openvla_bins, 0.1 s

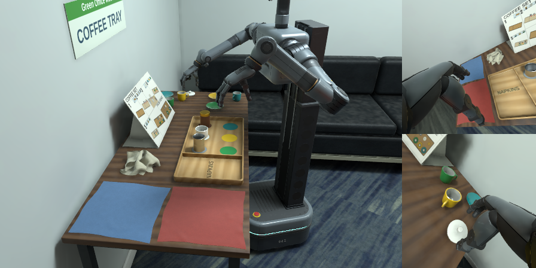R -74 -338 2233, 2 87 49, -98 13 -18, 74, tips 17 1 123, 28 92 125, 6 92 125, -13 40 67. L 125 -130 1226, 2 87 49, 98 -11 17, 96, tips 17 13 122, 29 -106 123, 6 -107 125, -18 -107 121. Base. Camera 868, -2 -87 -49

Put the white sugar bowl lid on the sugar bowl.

128 130 129 128 128 128 191 128 130 128 128 126 128 128 127 128 128 128 128 128 128 128 128 128 128 255 128 128 128 128 128 128 128 128 128 128 128 128 128 128 128
